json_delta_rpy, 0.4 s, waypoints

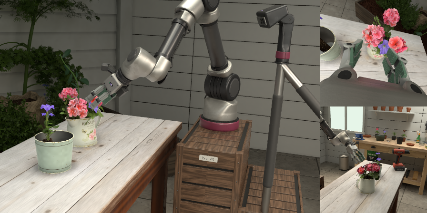R 673 346 210, 73 -16 -67, -18 -98 3, 66. Camera 44 1690 563, 27 -93 -24, -96 -28 4

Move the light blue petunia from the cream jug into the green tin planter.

{"arm": {"position": {"x": -8.5, "y": -29.0, "z": -13.4}, "rotation": {"roll": 0.1, "pitch": -1.9, "yaw": -9.5}}}
